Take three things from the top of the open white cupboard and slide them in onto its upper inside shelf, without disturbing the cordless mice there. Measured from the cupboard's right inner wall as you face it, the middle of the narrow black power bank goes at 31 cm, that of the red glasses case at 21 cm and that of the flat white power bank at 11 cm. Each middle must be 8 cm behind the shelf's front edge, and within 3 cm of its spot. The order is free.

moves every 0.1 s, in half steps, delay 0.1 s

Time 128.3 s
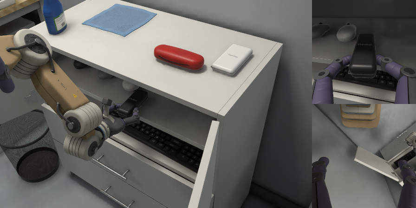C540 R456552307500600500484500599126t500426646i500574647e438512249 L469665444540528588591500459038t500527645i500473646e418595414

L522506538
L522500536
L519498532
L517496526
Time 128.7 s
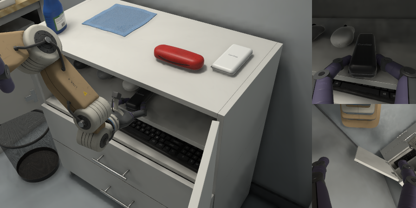C540 R456552307500600500484500599126t500426646i500574647e438512249 L474667452540528588591500459038t500527645i500473646e425591412

L512496523
L510496517
L505496508
Lt500477492i500535485
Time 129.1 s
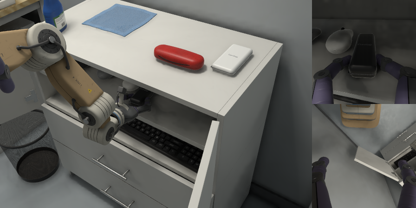C540 R456552307500600500484500599126t500426646i500574647e438512249 L476667456539528587591500459038t500527645i500473646e427590411

L498498498t500492498i500513497
Lt500501500i500499500
Lt500503500i500497500
Lt500504500i500495500
Lt500509500i500491500
hold
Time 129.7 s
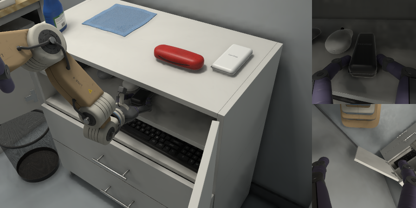C540 R456552307500600500484500599126t500426646i500574647e438512249 L476667456539528587591500459047t500532645i500468646e427590411

hold
Lt500502501
hold
hold
hold
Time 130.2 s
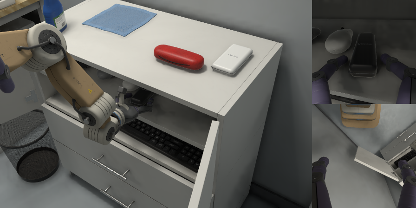C540 R456552307500600500484500599126t500426646i500574647e438512249 L476667456540528587591500459061t500539646i500462646e427590411

L490494481
L478492464
L470490445498500500500
L471486434
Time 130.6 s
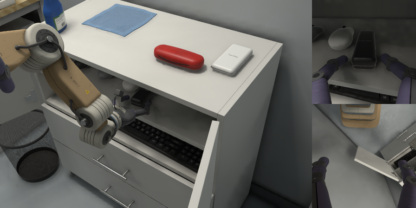C540 R456552307500600500484500599126t500426646i500574647e438512249 L473666449539529587591500459061t500539646i500462646e423592413

L483480431496500502500
L498474436494500505500t500506500i500494501
L512466441492500505500t500515500i500484501
L521462446492502503500
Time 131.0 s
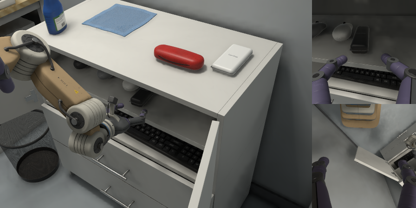C540 R456552307500600500484500599126t500426646i500574647e438512249 L472662436538534586591501459073t500545647i500456647e413599415

L531452445492504503500
L535442444492506503500
L535426448496512500500
L535410450502520496500
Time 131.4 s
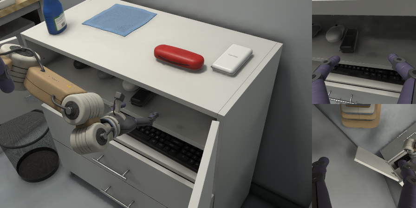C540 R456552307500600500484500599126t500426646i500574647e438512249 L479651425541540582589500455091t500554646i500446647e407606414

L534398460507524491500e497478512
L531394473509522489500e500468518
L535396487507514487500
L544398498503506488500
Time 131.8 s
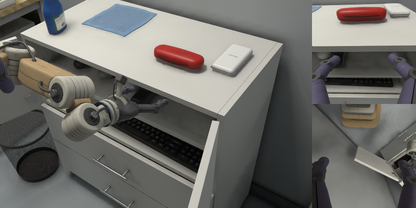C540 R456552307500600500484500599126t500426646i500574647e438512249 L487630420555533577582497443091t500554646i500446647e406602416

L557406510499492490500
L567418524493480495500
L567438532490474497500
L562458534488474497500
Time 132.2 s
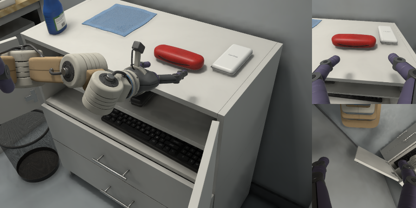C540 R456552307500600500484500599126t500426646i500574647e438512249 L500614425547535581588491453091t500554646i500446647e417605410

L552474537490478497500
L540488536494484499500
L525500530496490498500
L514504521
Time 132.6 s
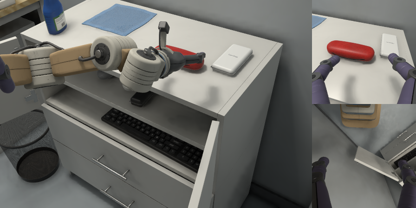C540 R456552307500600500484500599126t500426646i500574647e438512249 L509612433537540584593488465091t500554646i500446647e427600406

L505502512500498500500
hold
L498496498
hold
L500498498500500498500
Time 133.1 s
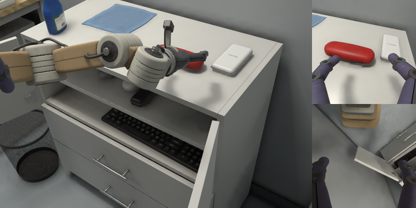C540 R456552307500600500484500599126t500426646i500574647e438512249 L510613434536540584593488466091t500554646i500446647e428598406

L516510494497500494500
L531524491497500490500
L543538488497498488500
L545544490495496490500
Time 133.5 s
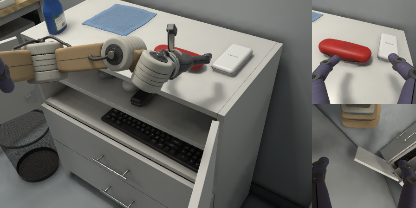C540 R456552307500600500484500599126t500426646i500574647e438512249 L515617433537539584593483467091t500554646i500446647e432595405

L540540498
L533530507
L528514515500502498500
L526502522
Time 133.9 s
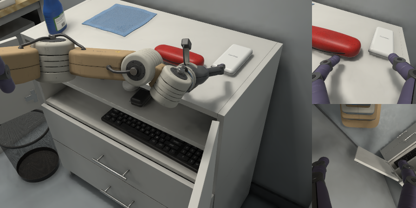C540 R456552307500600500484500599126t500426646i500574647e438512249 L524625434537539584593480469091t500554646i500446647e438591401

L529496527
L535496531
L532494535
L526494540
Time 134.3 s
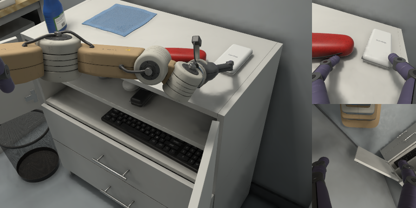C540 R456552307500600500484500599126t500426646i500574647e438512249 L531626441538539584593479468091t500554646i500446647e444587396

L516494539
L510494537
L503496528
L498494516500500500500
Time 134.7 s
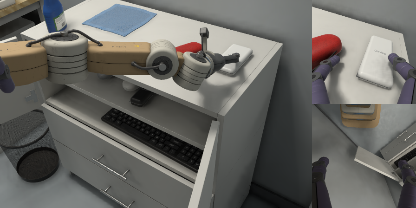C540 R456552307500600500484500599126t500426646i500574647e438512249 L535625450538539584593479468091t500554646i500446647e447585392

L494486503
L495474488
L488462479500504502500
L477452472503508506500
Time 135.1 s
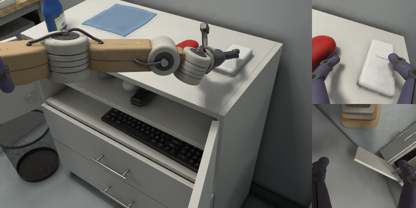C540 R456552307500600500484500599126t500426646i500574647e438512249 L535622450538539584592479468091t500554646i500446647e446584395

L455454476505514510500e448500565
L436460484507522511500
L433476495507524511500
L440488498505524510500
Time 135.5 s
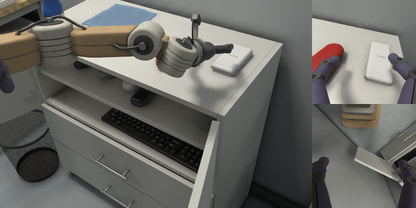C540 R456552307500600500484500599126t500426646i500574647e438512249 L525614446546539580589487456091t500554646i500446647e431584410

L447496497505522508500
L446496499505524508500
L446498503505524508500
L444504505505522506500
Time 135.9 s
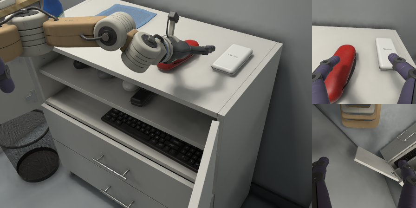C540 R456552307500600500484500599126t500426646i500574647e438512249 L514613446557539573580493441091t500554646i500446647e416582419

L444506507503522506500
L446506507503524506500
L447508513504522504500
L450512519504518504500
